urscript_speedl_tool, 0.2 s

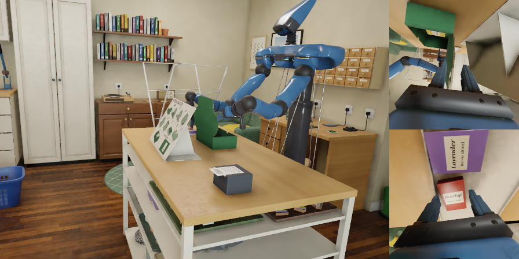R -35 445 2048, -8 99 15, -87 0 -49, 69. L 159 279 1521, -45 48 75, -88 -7 -48, 36. Base. Camera 1309, 1 22 98, 100 -5 0

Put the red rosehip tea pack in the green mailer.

speedl(in_tool([0.000, 0.000, 0.010, 0.00, 0.00, 0.00]), a=5) # right
rq_move(68) # right
speedl(in_tool([0.000, 0.000, 0.000, 0.00, 0.00, 0.00]), a=5) # left
rq_move(157) # left
set_base([0.000, 0.000, 0.00])
